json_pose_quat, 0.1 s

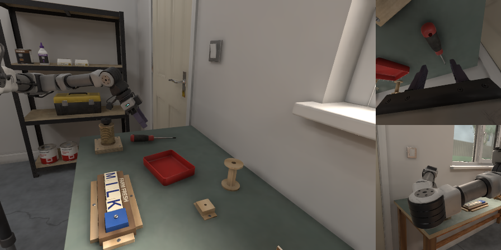R 692 117 888, 53 -15 -84, 26 97 -1, 56. Base. Camera 527 -677 1170, 40 85 -34, 91 -41 5
{"arm": {"position": [0.692, 0.117, 0.888], "rotation": [0.282, 0.124, 0.950, -0.042], "gripper": 0.056}, "base": [0.000, 0.000, 0.000]}

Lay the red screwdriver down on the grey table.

{"done": true}
